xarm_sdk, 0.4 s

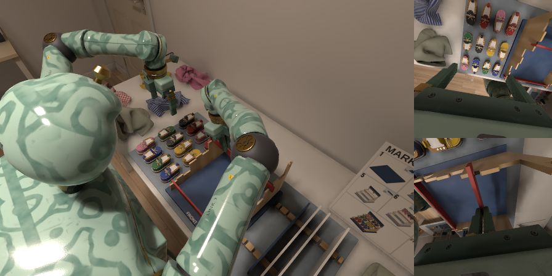R 511 52 177, 0 -26 -97, 100 0 0, 5. L 427 289 279, 0 0 -100, 0 -100 0, 110. Base. Camera 145 -281 799, 42 50 -76, 75 -66 -2
right.set_servo_cartesian([510.5, 51.8, 176.7, 179.8, 15.2, 89.7])
right.set_gripper_position(38)
left.set_servo_cartesian([426.5, 288.7, 278.8, -179.8, -0.2, 0.1])
left.set_gripper_position(850)
base.move(0.0, 0.0, 0.0)

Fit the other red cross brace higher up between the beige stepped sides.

right.set_servo_cartesian([509.9, 51.4, 167.1, 179.8, 15.2, 89.7])
right.set_gripper_position(0)
base.move(0.0, 0.1, 0.0)
